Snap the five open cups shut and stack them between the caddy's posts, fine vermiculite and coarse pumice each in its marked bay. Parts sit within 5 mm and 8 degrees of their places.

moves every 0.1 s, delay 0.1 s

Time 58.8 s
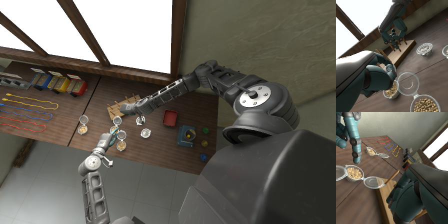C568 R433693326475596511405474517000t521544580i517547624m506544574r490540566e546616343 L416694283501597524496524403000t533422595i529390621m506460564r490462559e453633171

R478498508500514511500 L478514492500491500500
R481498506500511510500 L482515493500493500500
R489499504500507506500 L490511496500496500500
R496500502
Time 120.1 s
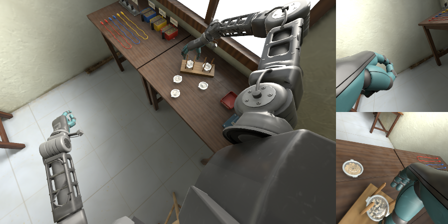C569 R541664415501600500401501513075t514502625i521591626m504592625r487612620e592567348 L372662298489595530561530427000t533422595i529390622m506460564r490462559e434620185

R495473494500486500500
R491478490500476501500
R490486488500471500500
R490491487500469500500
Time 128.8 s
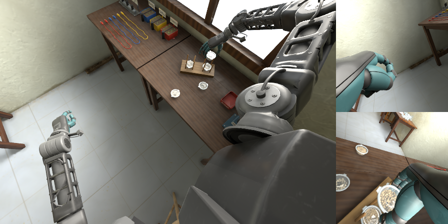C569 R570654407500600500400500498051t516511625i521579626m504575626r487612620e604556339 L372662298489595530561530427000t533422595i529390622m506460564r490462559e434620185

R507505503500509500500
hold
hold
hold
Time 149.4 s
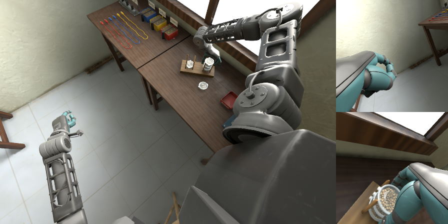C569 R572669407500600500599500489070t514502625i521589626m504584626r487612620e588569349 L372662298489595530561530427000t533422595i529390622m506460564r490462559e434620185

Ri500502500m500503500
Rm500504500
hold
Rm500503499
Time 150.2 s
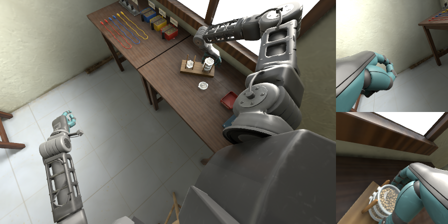C569 R572669407500600500599500489075t514502624i521592625m504591625r487612620e588569349 L372662298489595530561530427000t533422595i529390622m506460564r490462559e434620185

hold
hold
hold
hold
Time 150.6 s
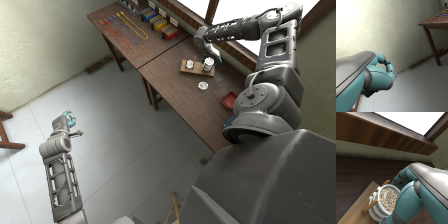C569 R572669407500600500599500489075t514502624i521592625m504592625r487612620e588569349 L372662298489595530561530427000t533422595i529390622m506460564r490462559e434620185

R500490500
R500479500
R501469500500498500500
R500466497500495500500
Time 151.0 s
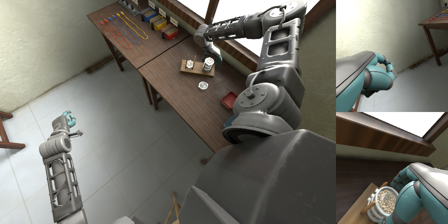C569 R572665407500600500599500489075t514502624i521592625m504592625r487612620e590567349 L372662298489595530561530427000t533422595i529390622m506460564r490462559e434620185

R498461491500485500500e519471487
R496459484500475500500
R496467480500469500500
R495479479499467500500
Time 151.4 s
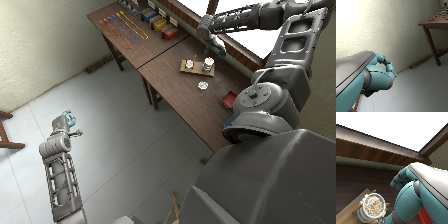C569 R571650404500600501600500509075t514502624i521592625m504592625r487612620e597554343 L372662298489595530561530427000t533422595i529390622m506460564r490462559e434620185

R494490479499467500500
R495496479500467500500
R495501479500467500500
R495505479500467500500
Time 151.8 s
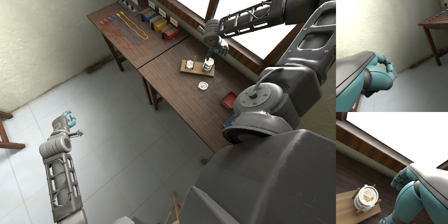C569 R569644395500600500584500555075t514502624i521592625m504592625r487612620e603541335 L372662298489595530561530427000t533422595i529390622m506460564r490462559e434620185

R495509480500467501500
R495512480500467501500
R495516480500467500500
R495521479500468500500
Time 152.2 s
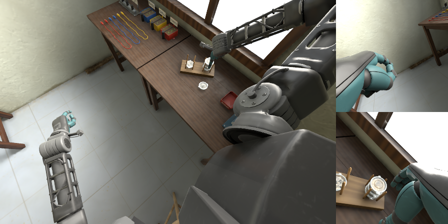C569 R567647387500600500549500587075t514502624i521592625m504592625r487612620e606533328 L372662298489595530561530427000t533422595i529390622m506460564r490462559e434620185

R495526479500468501500
R494531480500467501500
R494539481500469500500
R495545483500472500500
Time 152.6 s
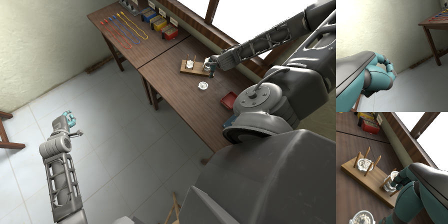C569 R565658378500600500503500600075t514502624i521592625m504592625r487612620e608535327 L372662298489595530561530427000t533422595i529390622m506460564r490462559e434620185

R496541487500478501500
R498532491501485501500
R499517496501492500500
R499506499
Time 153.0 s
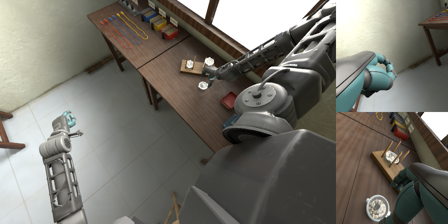C569 R563674372500600500471500596075t514502624i521592625m504592625r487612620e610547331 L372662298489595530561530427000t533422595i529390622m506460564r490462559e434620185

hold
hold
hold
hold
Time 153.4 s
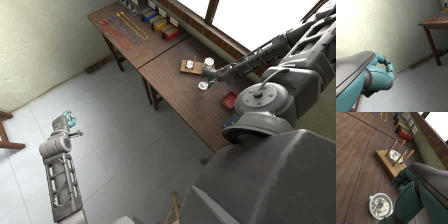C569 R563676372500600500468500595075t514502624i521592625m504592625r487612620e609548332 L372662298489595530561530427000t533422595i529390622m506460564r490462559e434620185

hold
hold
hold
hold
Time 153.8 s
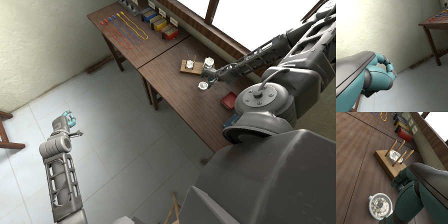C569 R563676372500600500468500595075t514502624i521592625m504592625r487612620e609548332 L372662298489595530561530427000t533422595i529390622m506460564r490462559e434620185

hold
hold
hold
hold
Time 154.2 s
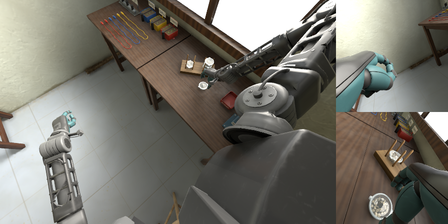C569 R563676372500600500468500595075t514502624i521592625m504592625r487612620e609548332 L372662298489595530561530427000t533422595i529390622m506460564r490462559e434620185

hold
hold
hold
R500508501
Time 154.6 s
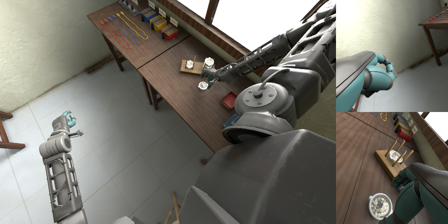C569 R563676372500600500468500595075t514502624i521592625m504592625r487612620e609548332 L372662298489595530561530427000t533422595i529390622m506460564r490462559e434620185

R501517502500501500500
R500521502
R500520501
R500519500
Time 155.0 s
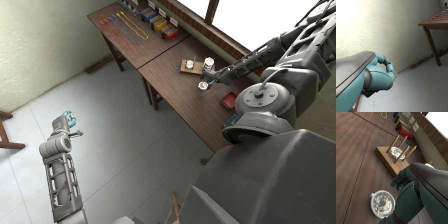C569 R563681372500600500469500595075t514502624i521592625m504592625r487612620e608553335 L372662298489595530561530427000t533422595i529390622m506460564r490462559e434620185

R500517500
R500511500
hold
hold
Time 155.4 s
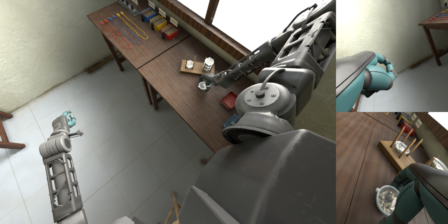C569 R563688372500600500469500595075t514502624i521592625m504592625r487612620e605558338 L372662298489595530561530427000t533422595i529390622m506460564r490462559e434620185

hold
hold
hold
hold
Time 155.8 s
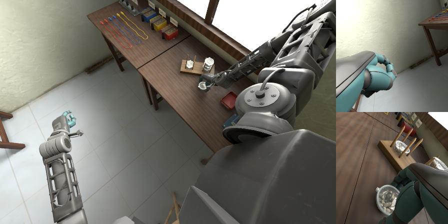C569 R563688372500600500469500595075t514502624i521592625m504592625r487612620e605558338 L372662298489595530561530427000t533422595i529390622m506460564r490462559e434620185

hold
hold
hold
hold
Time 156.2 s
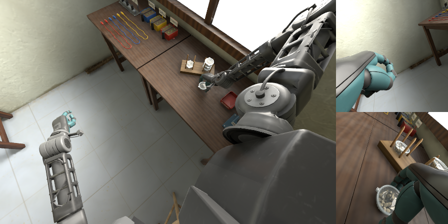C569 R563688372500600500469500595075t514502624i521592625m504592625r487612620e605558338 L372662298489595530561530427000t533422595i529390622m506460564r490462559e434620185

hold
hold
hold
hold
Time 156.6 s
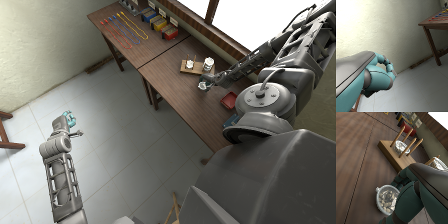C569 R563688372500600500469500595075t514502624i521592625m504592625r487612620e605558338 L372662298489595530561530427000t533422595i529390622m506460564r490462559e434620185

Rt502508501i500495501m500496500
Rt502509501i501495500
hold
Rt501505500i500495500m500497500
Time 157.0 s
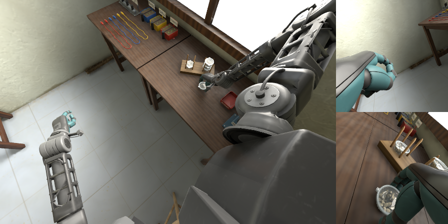C569 R563688372500600500469500595066t515507625i521588626m504589625r487612620e605558338 L372662298489595530561530427000t533422595i529390622m506460564r490462559e434620185

Ri500496500m500497500
Rt500502500i500496500m500497500
Rt500502500i500496500m500497501
Ri500496500
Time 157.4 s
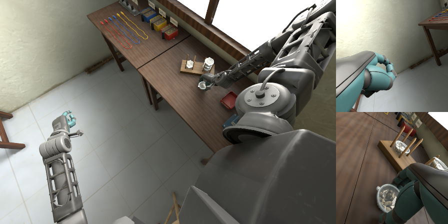C569 R563688372500600500469500595057t516512625i521583626m504586625r487612620e605558338 L372662298489595530561530427000t533422595i529390622m506460564r490462559e434620185

Ri500496500m500497500
Rt500500499i500496500m500496500
hold
Rt500501500m500497500
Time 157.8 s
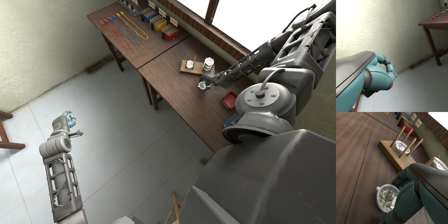C569 R563688372500600500469500595054t516512625i521580626m504582625r487612620e605558338 L372662298489595530561530427000t533422595i529390622m506460564r490462559e434620185

Rm500497500
Rm500496500
hold
hold
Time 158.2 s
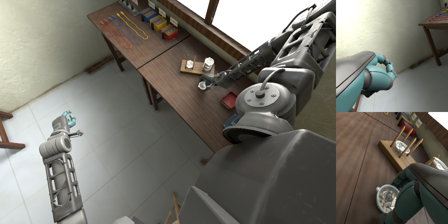C569 R563688372500600500469500595052t516511625i521579626m504578626r487612620e605558338 L372662298489595530561530427000t533422595i529390622m506460564r490462559e434620185

hold
hold
hold
R500491500
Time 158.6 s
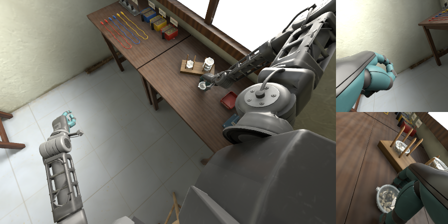C569 R563688372500600500469500595052t516511625i521579626m504576626r487612620e605558338 L372662298489595530561530427000t533422595i529390622m506460564r490462559e434620185

R500483500
R501479500
R501481500
R500488499
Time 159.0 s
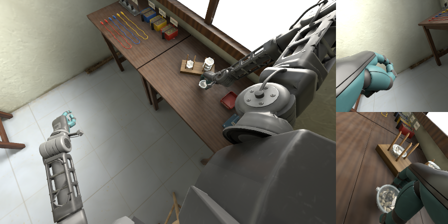C569 R563683372500600500469500595052t516511625i521579626m504576626r487612620e608554335 L372662298489595530561530427000t533422595i529390622m506460564r490462559e434620185

R500495500
hold
hold
R500500500
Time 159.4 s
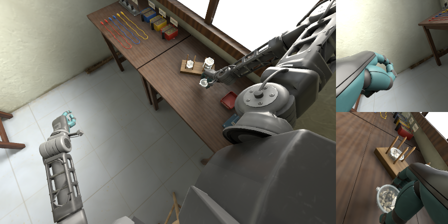C569 R563679372500600500469500595052t516511625i521579626m504576626r487612620e609551334 L372662298489595530561530427000t533422595i529390622m506460564r490462559e434620185

hold
hold
R498489503500505500500
R496475507500510500500
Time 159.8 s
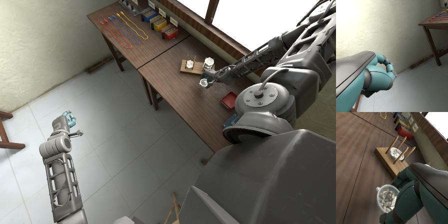C569 R563679372500600500469500595052t516511625i521579626m504576626r487612620e609551334 L372662298489595530561530427000t533422595i529390622m506460564r490462559e434620185

R495462513500517500500
R492456517500522500500
R490458518500526500500
R489465519499528500500
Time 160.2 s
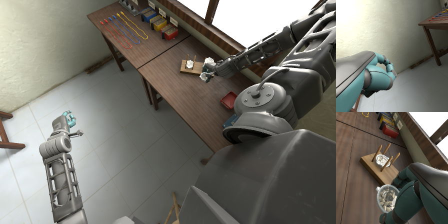C569 R561665377500600500491500600052t516511625i521579626m504576626r487612620e608542330 L372662298489595530561530427000t533422595i529390622m506460564r490462559e434620185

R489471519499528500500
R490475520500528500500
R490479520500528500500
R489482519499529500500
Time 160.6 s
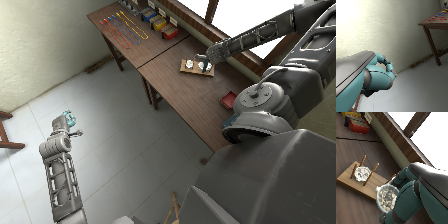C569 R557652386500600500531500595052t516511625i521579626m504576626r487612620e606540332 L372662298489595530561530427000t533422595i529390622m506460564r490462559e434620185

R488485520500529500500
R488487520500528500500
R489491520500528500500
R489493520500528500500
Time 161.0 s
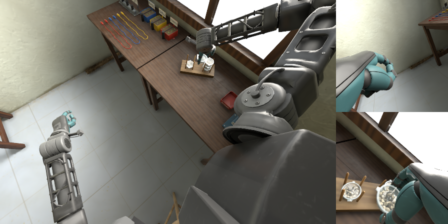C569 R552645394500600500567500574052t516511625i521579626m504576626r487612620e602548338 L372662298489595530561530427000t533422595i529390622m506460564r490462559e434620185

R489496520500528500500
R489499520500528500500
R489503520500528500500
R489508520500528500500
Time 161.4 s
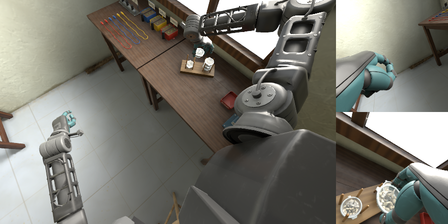C569 R547644402499600500591501541052t516511625i521579626m504576626r487612620e594560346 L372662298489595530561530427000t533422595i529390622m506460564r490462559e434620185

R489516520500528500500
R489524520500527499500
R490527516500522500500
R493525512500517500500
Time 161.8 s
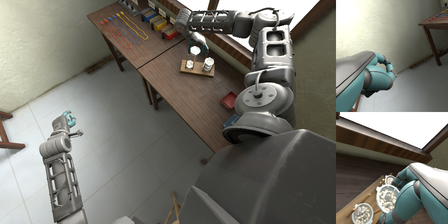C569 R543650411499600500600501501052t516511625i521579626m504576626r487612620e581575352 L372662298489595530561530427000t533422595i529390622m506460564r490462559e434620185

R497515506500509500500
hold
R501500501501500500500
hold
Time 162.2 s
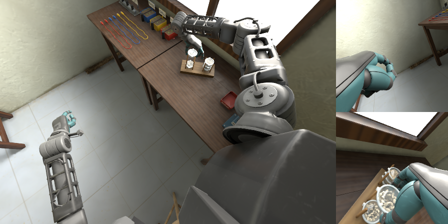C569 R541657414499600500599501486052t516511625i521579626m504576626r487612620e573582354 L372662298489595530561530427000t533422595i529390622m506460564r490462559e434620185

R500501500
R500505500
R500510500500499500500
R500515499
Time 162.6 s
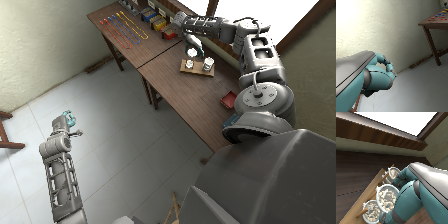C569 R541657414499600500599501486052t516511625i521579626m504576626r487612620e573582354 L372662298489595530561530427000t533422595i529390622m506460564r490462559e434620185

R500517499
R500519500
R500521500
R500522500
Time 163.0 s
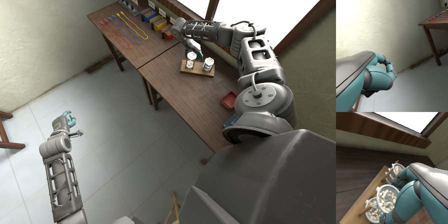C569 R541664414499600500599501486052t516511625i521579626m504576626r487612620e571584354 L372662298489595530561530427000t533422595i529390622m506460564r490462559e434620185

R500521500
R500520500
R500518500
R500511500
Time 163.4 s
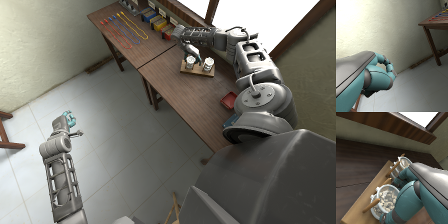C569 R541673414500600500599500487051t516511625i521579626m504576626r487612620e568589353 L372662298489595530561530427000t533422595i529390622m506460564r490462559e434620185

hold
Rm500499500
Ri500498500
Ri500497500
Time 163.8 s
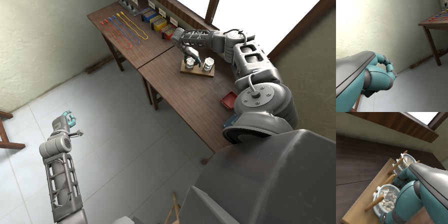C569 R541676414499600500599501487051t516512625i521578626m504576626r487612620e567590353 L372662298489595530561530427000t533422595i529390622m506460564r490462559e434620185

hold
hold
hold
hold
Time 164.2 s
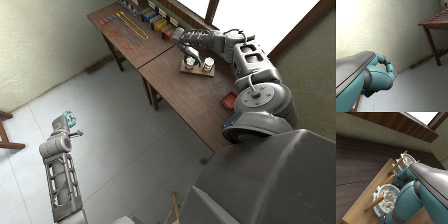C569 R541676414500600500599501487050t516512625i521577626m504575626r487612620e567590353 L372662298489595530561530427000t533422595i529390622m506460564r490462559e434620185

hold
hold
hold
hold
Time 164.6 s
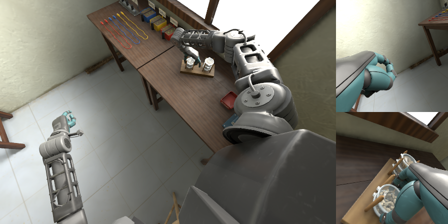C569 R541676414499600500599501487050t516512625i521577626m504575626r487612620e567590353 L372662298489595530561530427000t533422595i529390622m506460564r490462559e434620185

hold
hold
hold
hold
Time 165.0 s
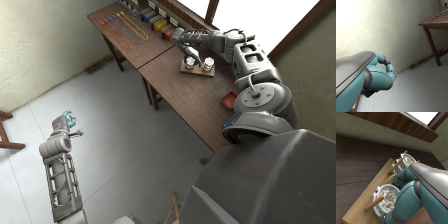C569 R541676414499600500599501487050t516512625i521577626m504575626r487612620e567590353 L372662298489595530561530427000t533422595i529390622m506460564r490462559e434620185

hold
hold
Rt499494500i500504500m500504500
Rt499492500m500504501
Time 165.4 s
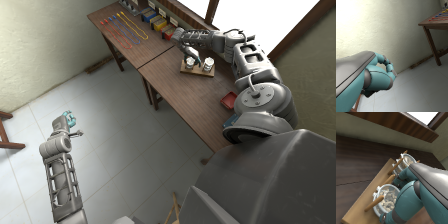C569 R541676414499600500599501487050t516512625i521577626m504575626r487612620e567590353 L372662298489595530561530427000t533422595i529390622m506460564r490462559e434620185

Rt498492500i499505500m500504501
Rt499494500i499505500m500504501
Rt499497500i500505500m500503500
Ri500504500m500503500
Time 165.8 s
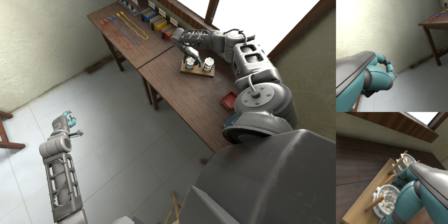C569 R541676414499600500599501487063t515503625i521583626m504580627r487612620e567590353 L372662298489595530561530427000t533422595i529390622m506460564r490462559e434620185

Ri500504500m500502500
Ri500505500m500503500
hold
Ri500503499m500502499
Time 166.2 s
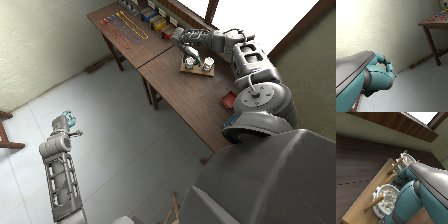C569 R541676414499600500599501487069t514501625i521588626m504583627r487612620e567590353 L372662298489595530561530427000t533422595i529390622m506460564r490462559e434620185

Ri500502499m500502499
Rm500503500
Ri500501500m500504500
hold
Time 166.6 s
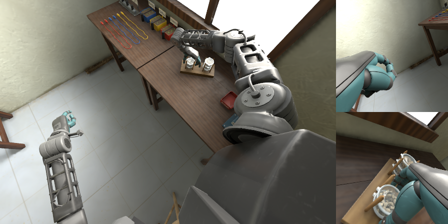C569 R541676414499600500599501487072t514502625i521592625m504586626r487612620e567590353 L372662298489595530561530427000t533422595i529390622m506460564r490462559e434620185

Rm500503499
Rm500503499
hold
Rm500502500
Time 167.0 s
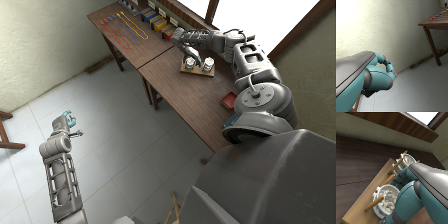C569 R541676414499600500599501487075t514502625i521592625m504590625r487612620e567590353 L372662298489595530561530427000t533422595i529390622m506460564r490462559e434620185

hold
hold
hold
hold
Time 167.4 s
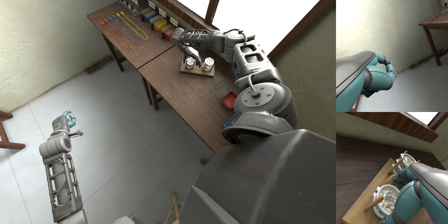C569 R541676414499600500599501487076t514502625i521592625m504592625r487612620e567590353 L372662298489595530561530427000t533422595i529390622m506460564r490462559e434620185

hold
hold
hold
hold
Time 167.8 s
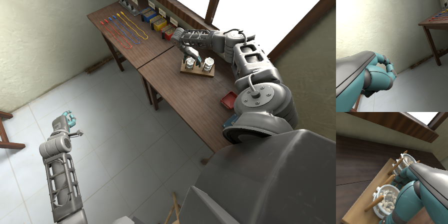C569 R541676414499600500599501487076t514502625i521592625m504592625r487612620e567590353 L372662298489595530561530427000t533422595i529390622m506460564r490462559e434620185

hold
hold
hold
hold
